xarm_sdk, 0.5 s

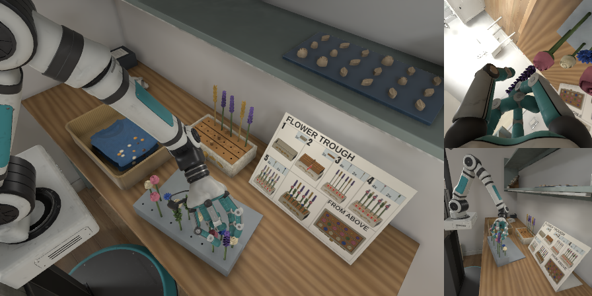R 372 -348 226, -22 -84 -50, 97 -25 0, 39, tips 0 -22 147, -11 3 116, 17 24 147, -18 24 147, 21 7 90. Base. Camera 181 -519 847, 46 46 -76, 72 -70 2
arm.set_servo_cartesian([371.9, -348.4, 225.7, -179.8, 59.8, 75.5])
arm.set_gripper_position(209)
arm.move_thumb(0.0, -22.3, 147.0)
arm.move_index(-10.5, 3.3, 116.0)
arm.move_middle(17.3, 24.4, 146.6)
arm.move_ring(-18.0, 24.4, 146.9)
arm.move_little(20.5, 6.7, 90.4)
base.move(0.0, 0.0, 0.0)

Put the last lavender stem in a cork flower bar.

arm.set_servo_cartesian([372.0, -349.1, 226.1, -179.8, 59.8, 75.5])
arm.set_gripper_position(163)
arm.move_thumb(0.0, -17.3, 147.0)
arm.move_index(-12.9, 4.2, 111.6)
arm.move_middle(15.2, 21.1, 145.7)
arm.move_ring(-14.7, 20.1, 146.0)
arm.move_little(20.0, 6.9, 93.6)
base.move(-0.2, -0.2, 0.0)
